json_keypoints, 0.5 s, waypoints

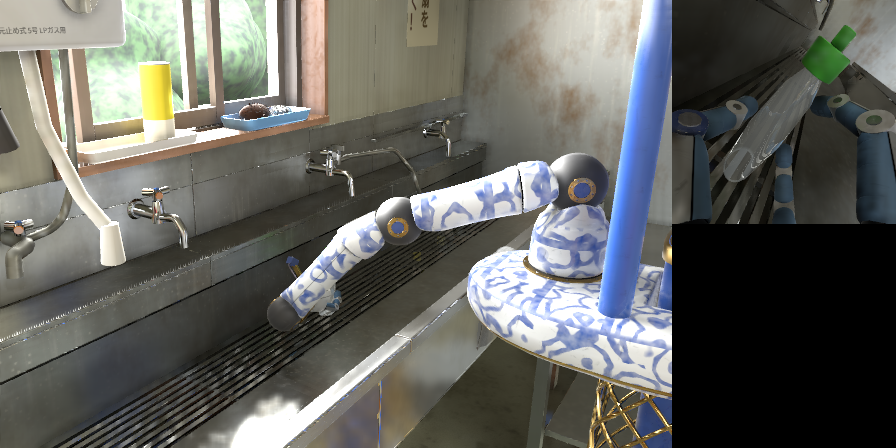R 621 3 90, 21 -97 -10, -97 -22 7, 57, tips 0 -36 147, 31 18 147, -32 18 146. Camera -205 1181 716, 54 -78 -31, -82 -57 0
{"arm": {"points": [595.2, 120.1, 102.0, 658.0, 11.8, 87.9, 583.1, -5.0, 92.9], "thumb": [0.0, -36.0, 146.8], "index": [31.3, 18.0, 146.8], "middle": [-32.4, 18.5, 146.4]}}

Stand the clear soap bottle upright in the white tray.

{"arm": {"points": [596.8, 119.4, 101.4, 654.3, 9.9, 87.7, 590.1, -4.5, 92.1], "thumb": [0.0, -30.0, 146.8], "index": [25.8, 15.3, 146.0], "middle": [-29.2, 16.1, 146.4]}}
